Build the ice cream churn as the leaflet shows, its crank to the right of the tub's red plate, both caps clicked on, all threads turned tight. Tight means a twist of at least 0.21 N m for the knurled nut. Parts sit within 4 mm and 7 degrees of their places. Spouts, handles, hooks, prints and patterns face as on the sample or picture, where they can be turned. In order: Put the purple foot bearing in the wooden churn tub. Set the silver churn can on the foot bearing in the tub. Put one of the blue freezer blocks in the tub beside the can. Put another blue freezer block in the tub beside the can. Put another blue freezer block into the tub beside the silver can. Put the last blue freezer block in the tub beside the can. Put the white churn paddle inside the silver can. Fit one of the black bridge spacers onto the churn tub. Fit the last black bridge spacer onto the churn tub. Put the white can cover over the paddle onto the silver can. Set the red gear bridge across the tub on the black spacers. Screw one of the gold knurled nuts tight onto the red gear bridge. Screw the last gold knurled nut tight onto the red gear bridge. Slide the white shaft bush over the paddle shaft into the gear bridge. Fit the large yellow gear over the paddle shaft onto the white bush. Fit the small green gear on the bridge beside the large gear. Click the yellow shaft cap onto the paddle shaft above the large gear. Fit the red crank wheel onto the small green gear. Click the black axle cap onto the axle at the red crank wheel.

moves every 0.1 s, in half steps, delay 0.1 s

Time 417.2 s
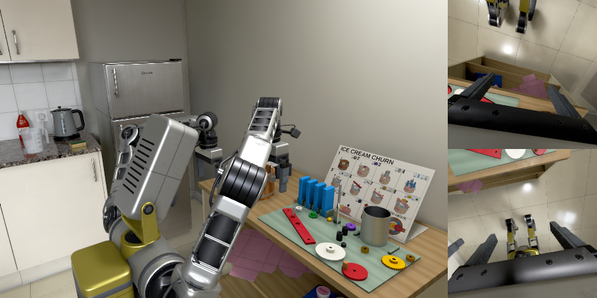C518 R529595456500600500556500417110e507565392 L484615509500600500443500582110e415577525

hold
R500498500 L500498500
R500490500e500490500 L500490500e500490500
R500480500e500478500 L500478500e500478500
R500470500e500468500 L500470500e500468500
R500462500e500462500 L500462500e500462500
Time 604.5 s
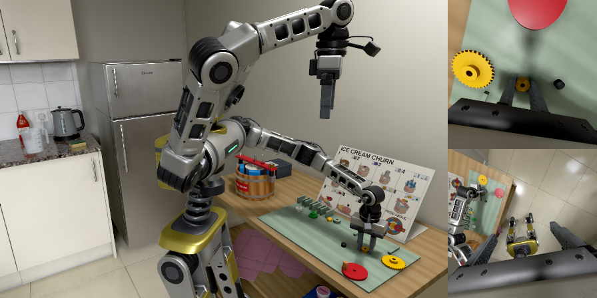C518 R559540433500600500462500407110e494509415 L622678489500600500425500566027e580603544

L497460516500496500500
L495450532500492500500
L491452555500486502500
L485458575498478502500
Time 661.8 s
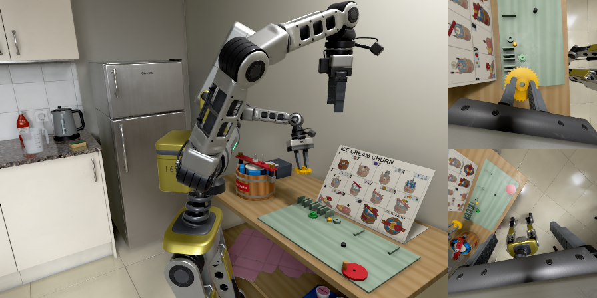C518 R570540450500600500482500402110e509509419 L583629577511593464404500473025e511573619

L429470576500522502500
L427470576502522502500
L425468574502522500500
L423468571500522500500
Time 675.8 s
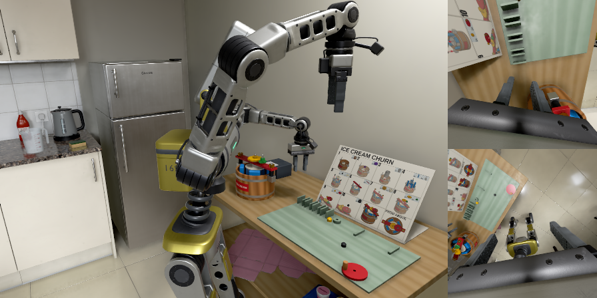C518 R570540450500600500482500402110e509508419 L586640587500600500402500478035e519576617

L551548426500464500500
L549548422500462498500
L544548418500462498500
L540548413500464498500
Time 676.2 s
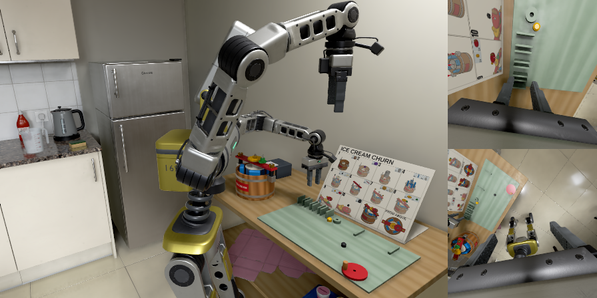C518 R570540450500600500482500402110e509508419 L598651570500600500412500452035e536583610

L536548413500466498500
L532548417500466500500e559528445
L527548426500470500500
L521544442500476498500
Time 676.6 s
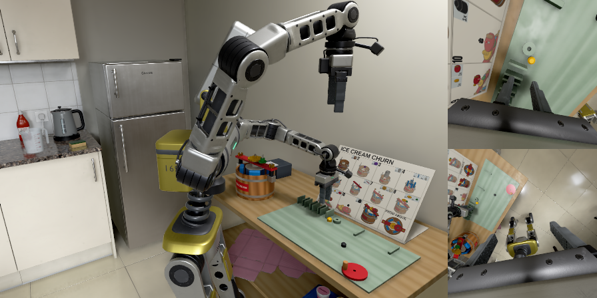C518 R570540450500600500482500402110e509508419 L605661551500600500428500431035e550591598

L511540463500484500500
L506528482
L501516492498498498500
L500506498
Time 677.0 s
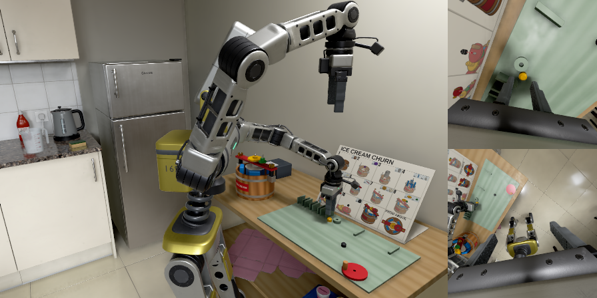C518 R570540450500600500482500402110e509509419 L607669544500600500435500424035e556596590

L500500500500500500500
L500500502
hold
L500502500
L500506500
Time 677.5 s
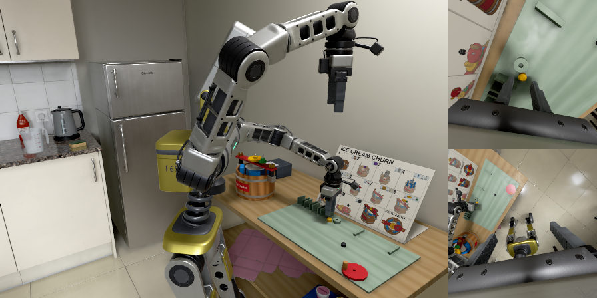C518 R570540450500600500482500402110e509509419 L607670544500600500435500424035e556596590

L500514500
L500524500
L498528500
L498528500
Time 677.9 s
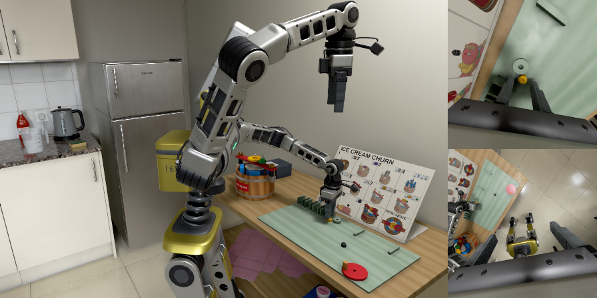C518 R570540450500600500482500402110e509509419 L607673544500600500435500424035e556597590

L498524502
L500518502
L500510500
hold
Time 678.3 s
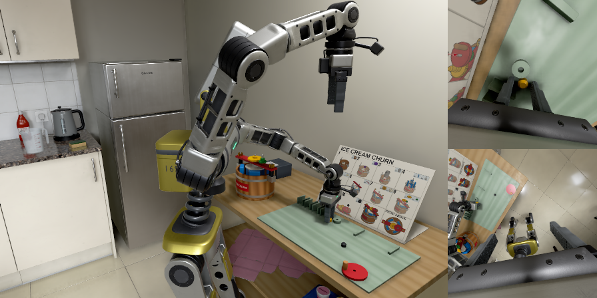C518 R570540450500600500482500402110e509509419 L607678544500600500435500424035e556600589

hold
L500502500500500500465
L500504500
hold
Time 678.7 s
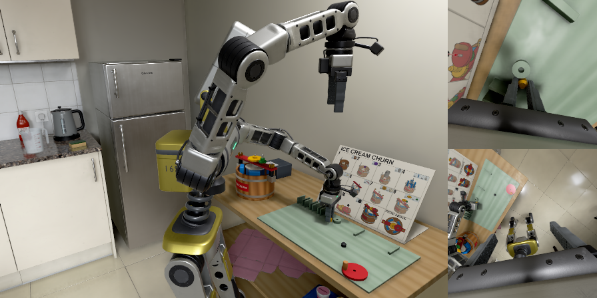C518 R570540450500600500482500402110e509509419 L607678544500600500435501424019e556600589

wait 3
L498494500
L498478500
L498454504
L491436507
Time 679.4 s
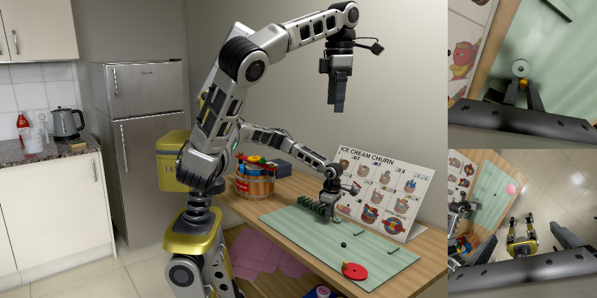C518 R570540450500600500482500402110e509509419 L607676544500600500435500424019e555599589

L480430520
L468430537
L453438552
L444448561
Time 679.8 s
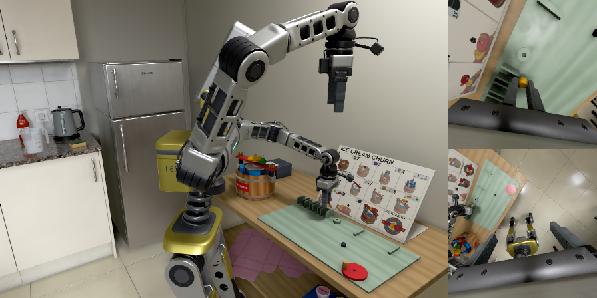C518 R570540450500600500482500402110e509509419 L603661549501600500435501424019e551592597

L440452565
L440452567
L440452567
L440454567
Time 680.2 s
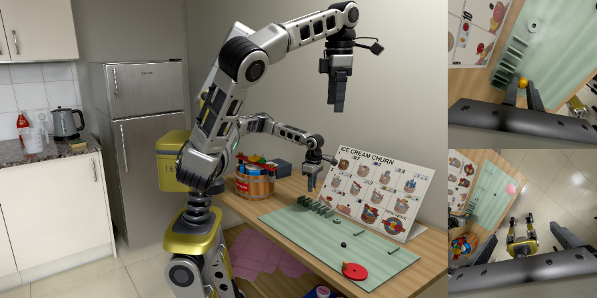C518 R570540450500600500482500402110e509509419 L590650563501600500435501424019e536584610

L440452567
L440452565
L440452565
L438454567e409472512
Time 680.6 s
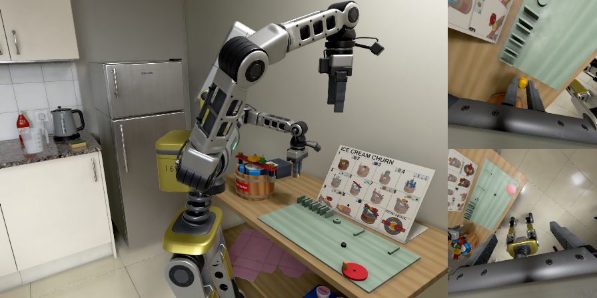C518 R570540450500600500482500402110e509509419 L576639578501600500435501424019e516575618

L440454567
L440454567
L440456569
L438458569
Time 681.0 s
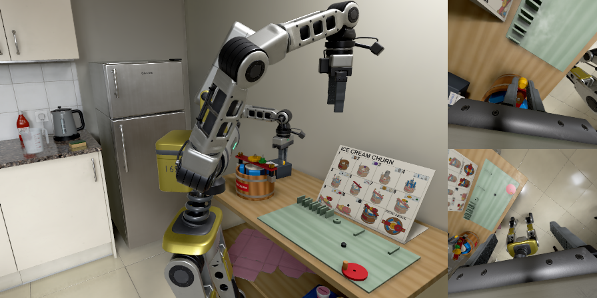C518 R570540450500600500482500402110e509509419 L563628593501600500435501424019e495569619

L437462571e421488481
L435470570e426492477
L435486570e430498476
L438502569
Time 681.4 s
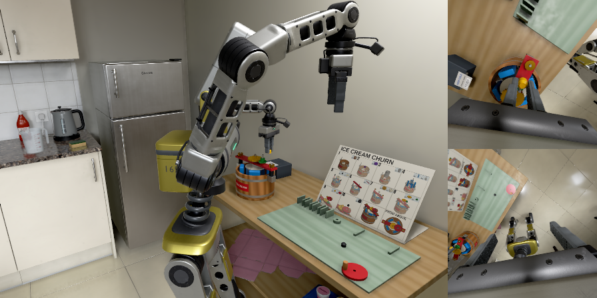C518 R570540450500600500482500402110e509509419 L549620608501600500435500424019e477566615

L449516558
L462524543
L478522526
L489516513
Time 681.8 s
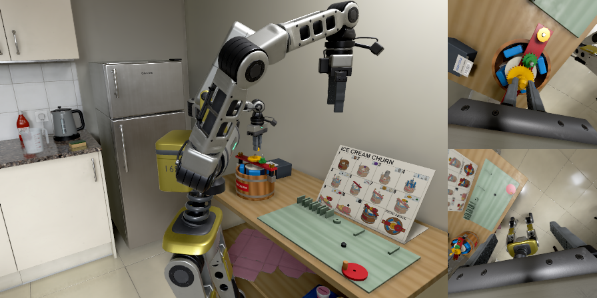C518 R570540450500600500482500402110e509509419 L537623621500600500435500424019e466566610

L498510504
hold
hold
hold
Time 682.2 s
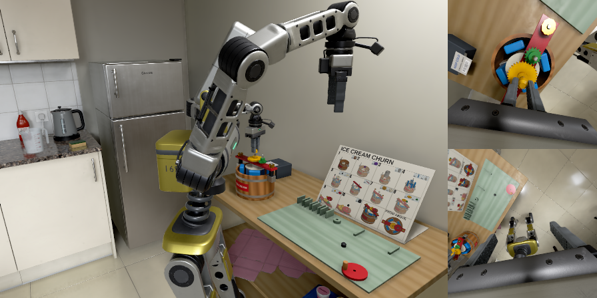C518 R570540450500600500482500402110e509509419 L536625623500600500435500424019e465566610

L500502502
L498506502
L498510500
L498514500
L498512500
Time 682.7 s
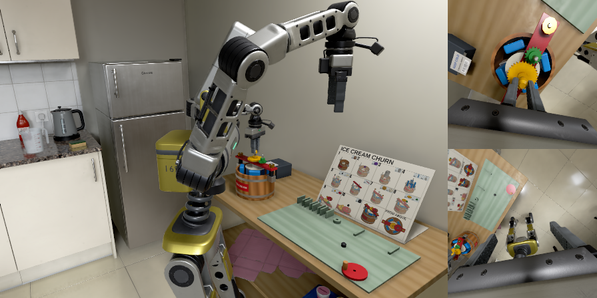C518 R570540450500600500482500402110e509509419 L536626623500600500435500424019e465566610

L500508500
L502504500
L502504502
L498504502
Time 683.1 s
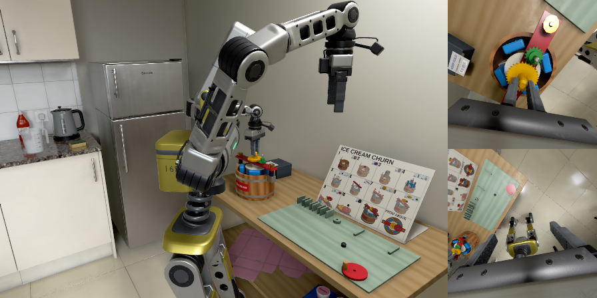C518 R570540450500600500482500402110e509509419 L536628623500600500435500424019e465566610

L496504500
L498502498
L502502496
L502504498
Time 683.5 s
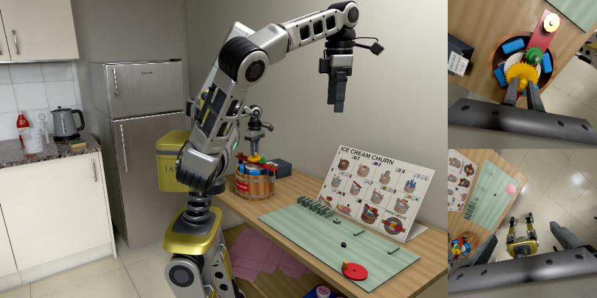C518 R570540450500600500482500402110e509509419 L535629623500600500435500424019e465566610

L500504502
hold
hold
hold
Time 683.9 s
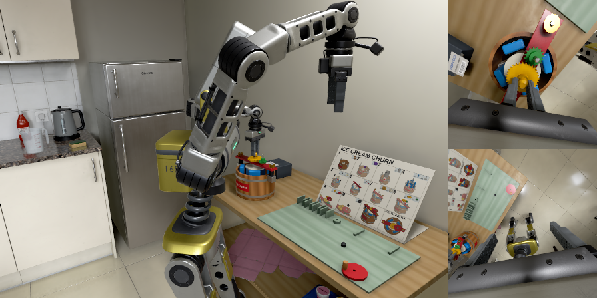C518 R570540450500600500482500402110e509509419 L535629623500600500435500424019e465566610

L500502500500500500511
hold
L500500500
hold
L500494500
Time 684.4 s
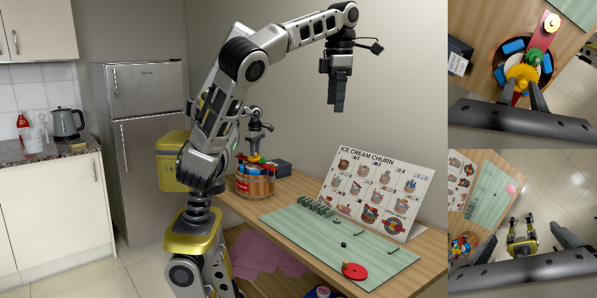C518 R570540450500600500482500402110e509509419 L535630623500600500435500424030e465566610

L500488500
L500482500
L500480500e500504500
L500484500
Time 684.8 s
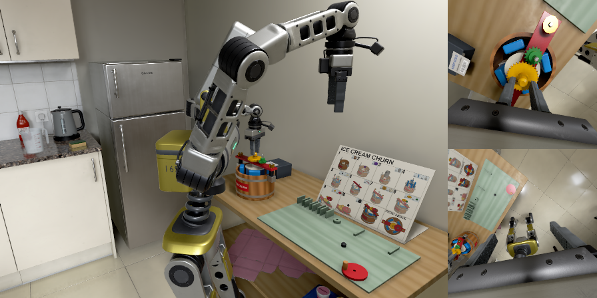C518 R570540450500600500482500402110e509509419 L535626623500600500435501424030e464566610

hold
hold
L500500500500500502477
hold
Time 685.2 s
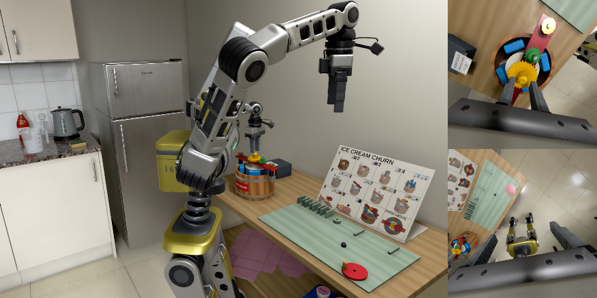C518 R570540450500600500482500402110e509509419 L536625623500600500435501424030e464566610

hold
hold
L500502500
L500506500
L500512500
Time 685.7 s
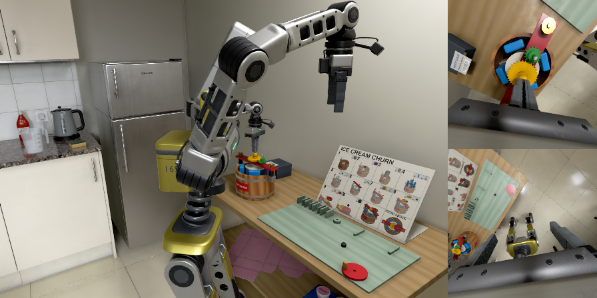C518 R570540450500600500482500402110e509509419 L535625623500600500435500424003e465566610

L500518500
L500522500
L500528500
L500532502
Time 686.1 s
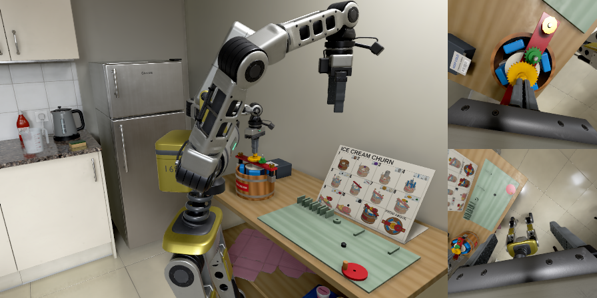C518 R570540450500600500482501402110e509509419 L536626623500600501435501424003e465566610

hold
L500530500498500502500
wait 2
L500516500
L500502502
